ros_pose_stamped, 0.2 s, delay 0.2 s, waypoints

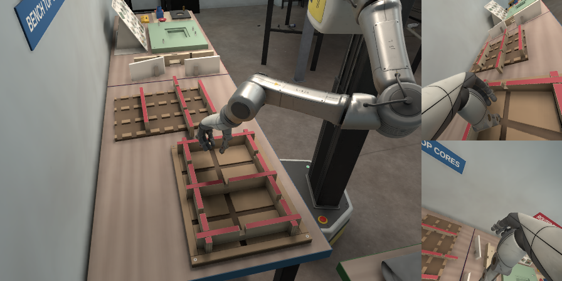R 597 -109 1356, 0 0 -100, 100 0 0, 104, tips 9 -10 133, 25 112 135, 7 113 135, -11 113 131. L 456 440 931, -1 3 -100, -81 59 3, 27, tips 15 -29 134, 25 -72 135, 6 -72 135, -11 -72 132. Base. Camera 428 1145 1526, 5 -78 -63, -100 -6 -1
right_pose: {position: {x: 0.5968, y: -0.1094, z: 1.3562}, orientation: {x: -0.707, y: -0.707, z: 0.002, w: 0.000}}
right_gripper: {position: 0.1037}
right_thumb: {thumb_x: 0.0088, thumb_y: -0.0100, thumb_z: 0.1331}
right_index: {index_x: 0.0249, index_y: 0.1122, index_z: 0.1349}
right_middle: {middle_x: 0.0065, middle_y: 0.1127, middle_z: 0.1353}
right_ring: {ring_x: -0.0114, ring_y: 0.1131, ring_z: 0.1313}
left_pose: {position: {x: 0.4559, y: 0.4403, z: 0.9306}, orientation: {x: -0.453, y: 0.891, z: 0.016, w: 0.001}}
left_gripper: {position: 0.0266}
left_thumb: {thumb_x: 0.0150, thumb_y: -0.0291, thumb_z: 0.1339}
left_index: {index_x: 0.0250, index_y: -0.0720, index_z: 0.1351}
left_middle: {middle_x: 0.0059, middle_y: -0.0718, middle_z: 0.1347}
left_ring: {ring_x: -0.0112, ring_y: -0.0722, ring_z: 0.1316}
base: {forward: 0.0000, left: 0.0000, turn_left: 0.000}

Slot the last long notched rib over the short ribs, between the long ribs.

right_pose: {position: {x: 0.5971, y: -0.1088, z: 1.3563}, orientation: {x: -0.707, y: -0.707, z: 0.001, w: 0.000}}
left_pose: {position: {x: 0.5155, y: 0.3114, z: 0.9314}, orientation: {x: -0.602, y: 0.799, z: 0.009, w: 0.000}}
left_gripper: {position: 0.0272}
left_thumb: {thumb_x: 0.0148, thumb_y: -0.0277, thumb_z: 0.1339}
left_index: {index_x: 0.0250, index_y: -0.0713, index_z: 0.1350}
left_middle: {middle_x: 0.0059, middle_y: -0.0718, middle_z: 0.1346}
left_ring: {ring_x: -0.0111, ring_y: -0.0715, ring_z: 0.1307}
base: {forward: 0.0003, left: 0.0007, turn_left: 0.000}
